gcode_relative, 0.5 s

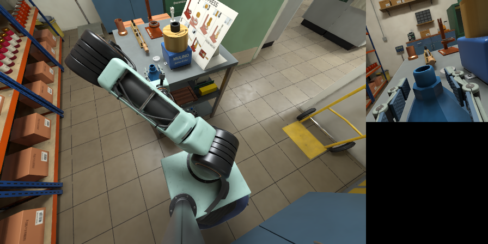R 623 70 868, 100 1 -1, 1 -100 0, 66. Base. Head -20 62. Camera -20 113 1367, 44 -16 -88, -34 -94 0

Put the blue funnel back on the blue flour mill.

G91 G1 X-0.1 Y-0.1 Z0.1 A0.0 B0.0 C0.0 S16.3
